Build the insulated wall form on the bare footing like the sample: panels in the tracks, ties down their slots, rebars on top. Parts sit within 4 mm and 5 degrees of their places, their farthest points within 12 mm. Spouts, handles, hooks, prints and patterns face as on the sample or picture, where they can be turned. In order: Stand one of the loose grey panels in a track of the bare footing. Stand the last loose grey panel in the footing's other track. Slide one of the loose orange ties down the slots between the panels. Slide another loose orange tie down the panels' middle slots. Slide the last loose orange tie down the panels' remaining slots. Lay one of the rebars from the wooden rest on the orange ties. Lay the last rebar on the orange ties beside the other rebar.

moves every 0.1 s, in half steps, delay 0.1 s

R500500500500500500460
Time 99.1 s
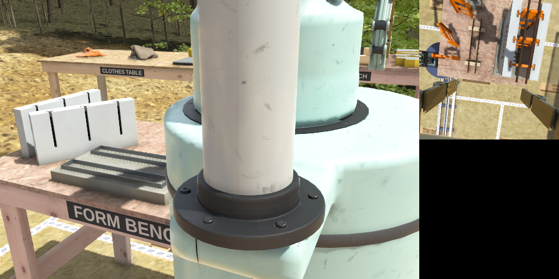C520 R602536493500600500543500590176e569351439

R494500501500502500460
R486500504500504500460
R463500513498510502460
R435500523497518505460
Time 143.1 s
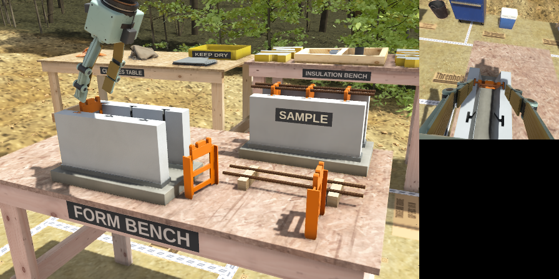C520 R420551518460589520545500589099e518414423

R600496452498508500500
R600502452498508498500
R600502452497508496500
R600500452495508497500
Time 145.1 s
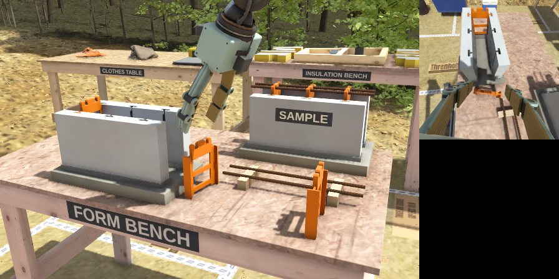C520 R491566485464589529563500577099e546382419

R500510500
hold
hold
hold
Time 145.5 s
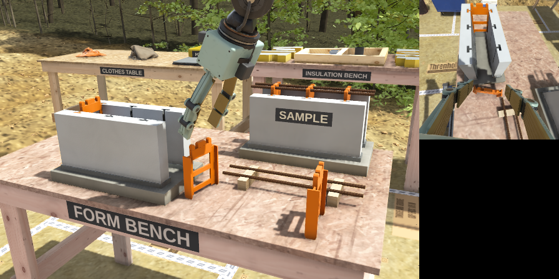C520 R492568484465589529563500577099e545384421

hold
R500512500
R500528500498500500500
R500540500
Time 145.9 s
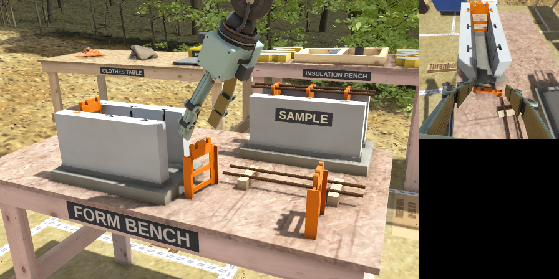C520 R492570484465589529563500577099e545385421

R500540500
R500530500
R500520500
R502510500
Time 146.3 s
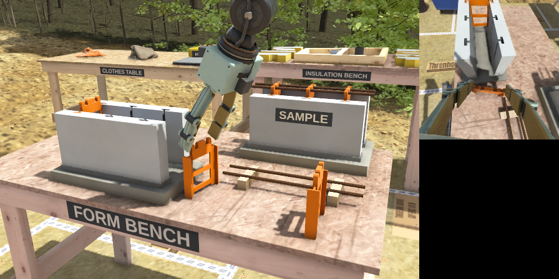C520 R491577484465589528563501577099e543391424

hold
R500500500
R500500500500500500463
hold
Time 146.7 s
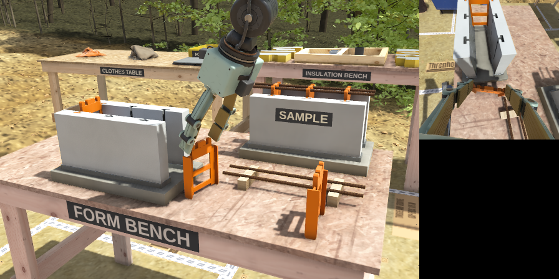C520 R492578484465589528564501577099e543392425

hold
hold
hold
hold
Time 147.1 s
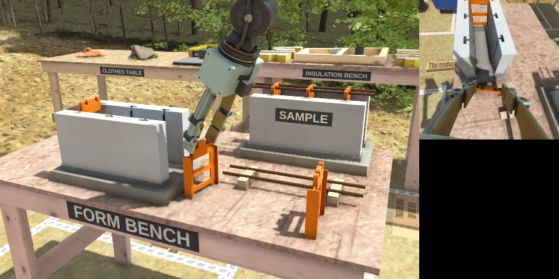C520 R492578484465589529564500577075e543392425

hold
hold
hold
hold
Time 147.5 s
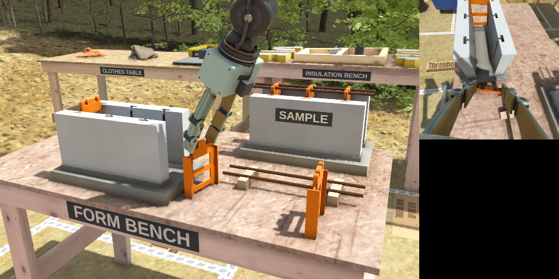C520 R492578484465589528564500577074e543392425

R500488500
R500470500
R500438498
R500414498
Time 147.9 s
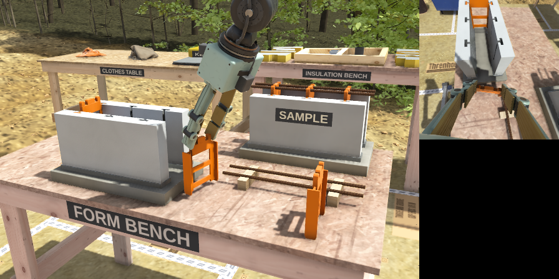C520 R492574484465589529564500577074e543390424

R500406500
R500410500
R500422500
R500426498
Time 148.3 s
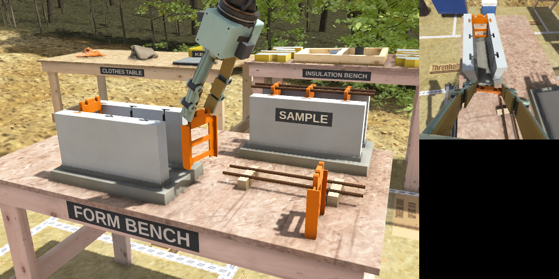C520 R492556484465589529564500577074e548376415

R500432500
R498436502
R498436502
R496434503
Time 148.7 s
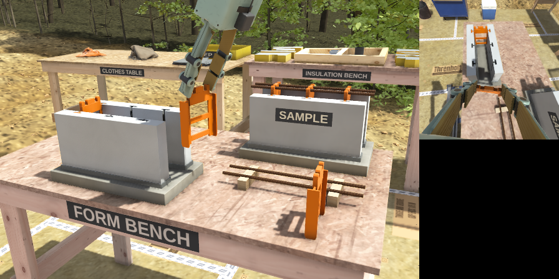C520 R492543484465589529564500577074e553366408

R490434503
R481438507500498500500
R468442515500496500500
R460444518500494500500
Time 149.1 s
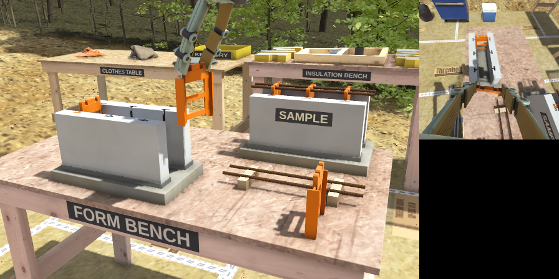C520 R490529485464589529563500577074e556359401

R443442528500492500500
R422442537500490500500
R405458545500488500500
R396478551502486502500
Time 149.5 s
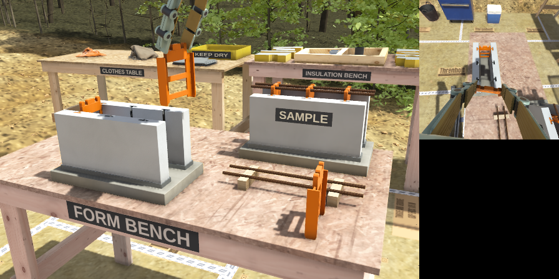C520 R478518490464590525559501581074e554358399

R390492551503486506500
R388498550503486506500
R393506547505486505500
R401516544505488505500
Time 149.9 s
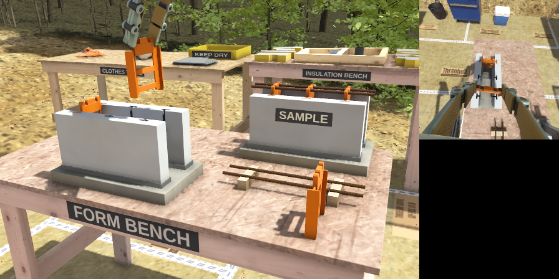C520 R455515502463591520549501587074e544369405

R418530535505490507500
R439536527503492508500
R462532515
R479520509
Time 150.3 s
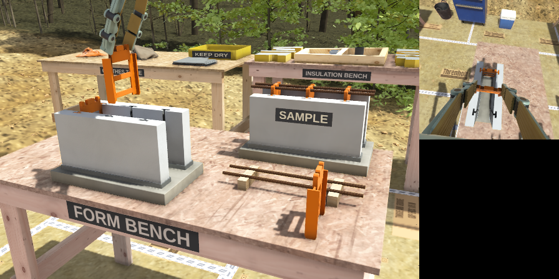C520 R440520509461590519544500590074e534383412

R492512501
R498510498
R500510500
hold
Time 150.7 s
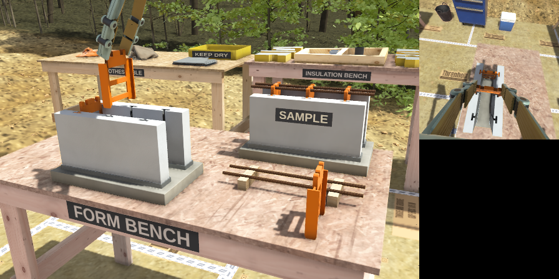C520 R438523510459589519544501590074e533385413

R502502500
hold
hold
hold
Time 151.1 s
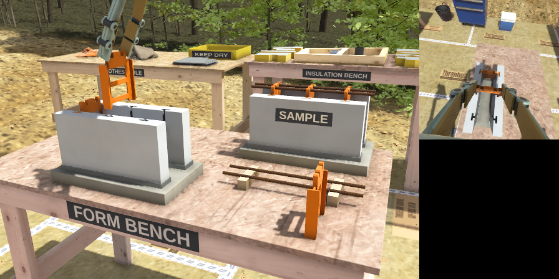C520 R438524510459589519544501590074e533386413

R500506500500498500500
R500514500
R502520500500498500500
R502520500
R500516500
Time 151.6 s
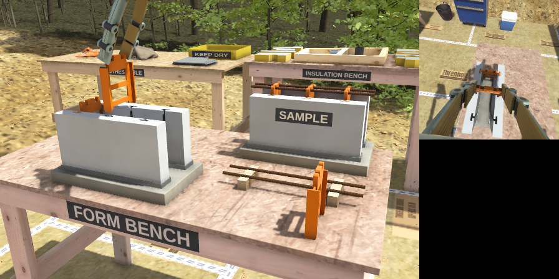C520 R438526510459589519542501591074e532387414

R500514500
R500508500
R500504500
hold
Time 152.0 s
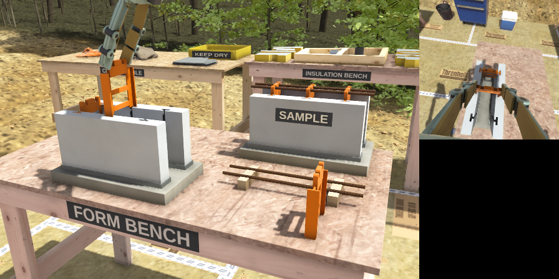C520 R438529510459589519542500591074e532388415

hold
hold
R500510500
R500520500
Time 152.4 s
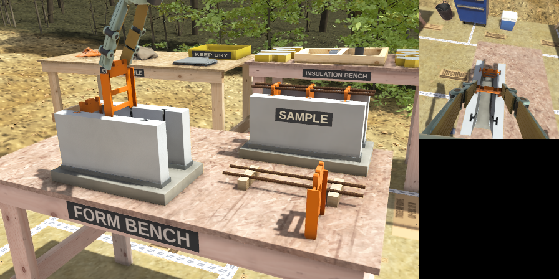C520 R438529510459589519542501591074e532388415

R500536500
R500546498
R500556498
R500560498
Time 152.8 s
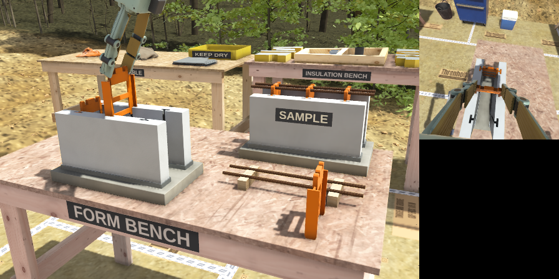C520 R438535510459589519542501591074e531391417

R500560498
R500560498
R500560498
R500558500
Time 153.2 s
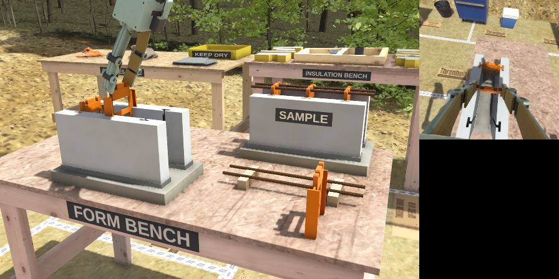C520 R438546510459589519542500591074e529397419

R500552498
R500546498
R500538498
R500528498
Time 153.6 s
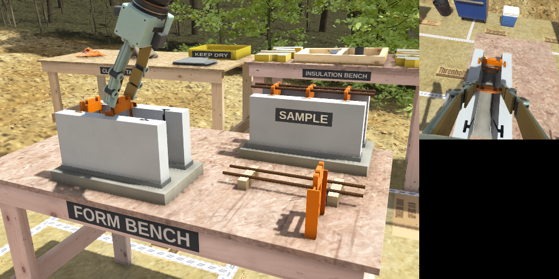C520 R438555510459589519542501591074e527402422

R500518498
R500514498
hold
hold
